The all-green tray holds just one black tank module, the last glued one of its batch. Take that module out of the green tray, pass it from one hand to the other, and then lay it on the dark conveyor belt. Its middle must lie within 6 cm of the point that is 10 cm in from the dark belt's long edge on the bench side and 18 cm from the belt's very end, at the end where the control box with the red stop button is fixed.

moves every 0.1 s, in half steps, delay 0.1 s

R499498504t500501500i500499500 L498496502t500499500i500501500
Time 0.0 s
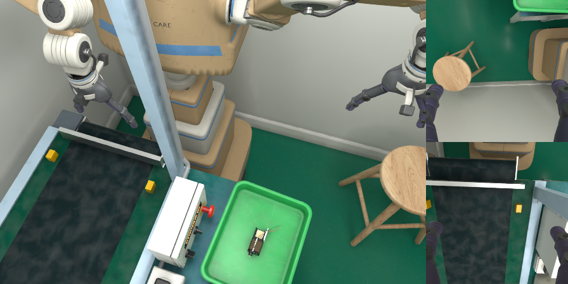C562 R429685366500600500595500468126t500426646i500574647e389603404 L589669353500600500405500532126t500575646i500426647e536593369

R496498503498496498500t500512500i500488500 L493506497498500502500t500488500i500512500
R494498501493488497500 L484518489495500505500i500512500e500498502
R494498499491478495500t500511499i500489499 L472534478491500508500t500489500i500511500e496500501
R493498497489472496500t500507499i500490499 L460548470487502508500t500493500i500511500e494510489
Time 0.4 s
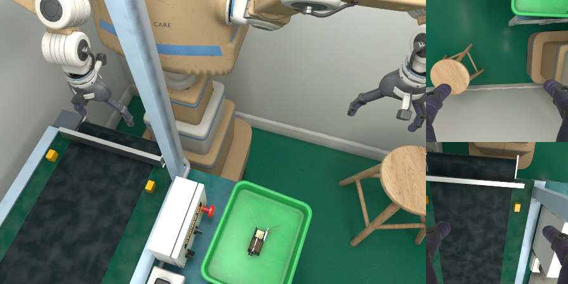C562 R428685365501600497596498474109t500437646i500563647e387603404 L587672351498600498405498532110t500564646i500437647e536593369

R495500495487468494500t500506500i500489500 L451558464484502511500t500494500i500511500
R501502492487466494500t500505500i500488500 L447564460480500512500t500495500i500511500
R507504491487468494500t500506500i500488500 L443566461477500510500t500494500i500511500
R510506488487468494500t500507500i500488500 L438570460477502510500t500493500i500511500
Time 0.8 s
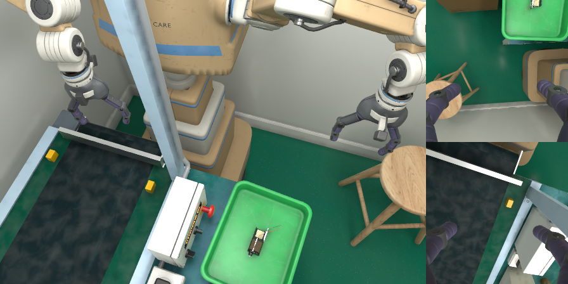C562 R428685363507599489600493498089t500444646i500550647e382603405 L576686342490598486406495533090t500556646i500449647e534596366

R511504484489470494500t500508500i500488500 L436568460477502510500t500492500i500511500
R515506481489472494500t500508500i500495500 L436570460475500510500t500492500i500510500
R519506479487472494500t500508500i500495500 L435570462475500510500t500492500i500505500e503536471
R520504476487472494500t500508500i500497500 L433570463475500508500t500492500i500504500e503540471
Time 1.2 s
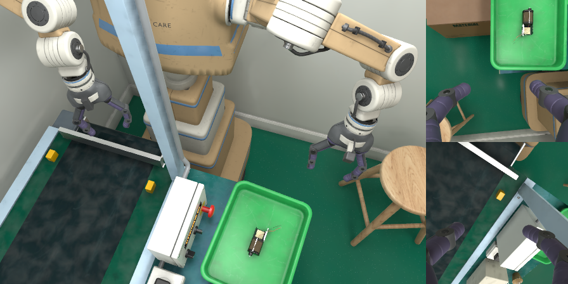C562 R432687358514597483597489522069t500454646i500539647e379605405 L563702332482594470407494535069t500547646i500461647e532603359

R518502473489474496500t500508500 L435568462477502506500t500492500e503548469
R519504468489476496500t500501500i500493499 L433572463477502506500t500502500i500503500e493566461
R519502466487476496500t500510499i500481497 L433572463477502506500t500495499i500513498
R518498462485474496500t500504500i500494500 L433572463476504504500t500499500i500501500
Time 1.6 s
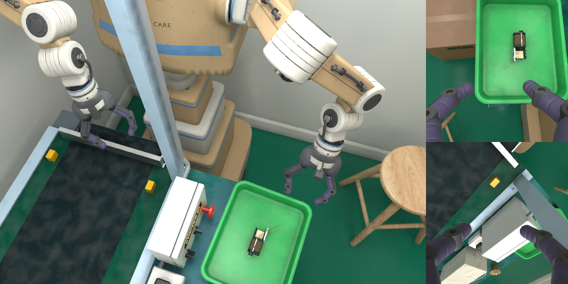C562 R437688350522595478590489543053t500461646i500531646e381608402 L546720322477586454407495538058t500541646i500466647e531617350

R514496461485476496500t500502500i500505501 L437566464478504504500t500490499i500509498
R510494464487478496500 L444560467482504503500t500498500i500494500
R507492466489482498500 L453552471486504502500i500495500e462572480
R505492471491484497500 L460542478490504502500e453568486
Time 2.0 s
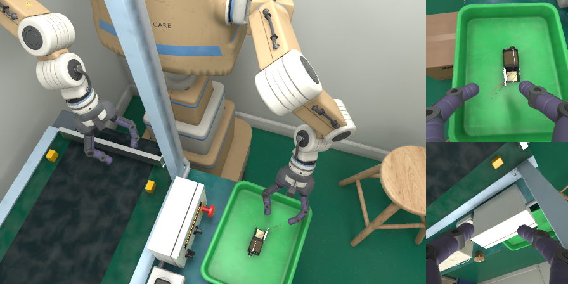C562 R440688341528592474581492558054t500464646i500535647e382610400 L534734314473579445409498541051t500535646i500467646e527632345

R503494481493490497500 L474526488492502501500e466546493
L487510496
hold
hold
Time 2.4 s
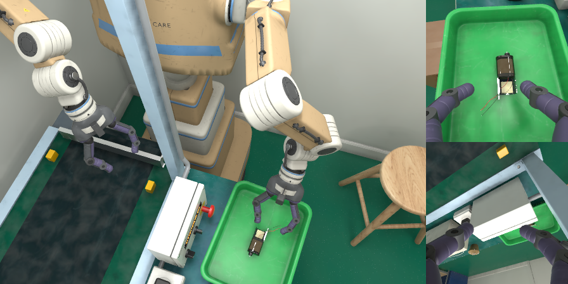C562 R440687338530591473578493562055t500464646i500535647e383610400 L531738312472577442409499542055t500536646i500465646e523638344

hold
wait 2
R497496505 L501492504
hold
hold
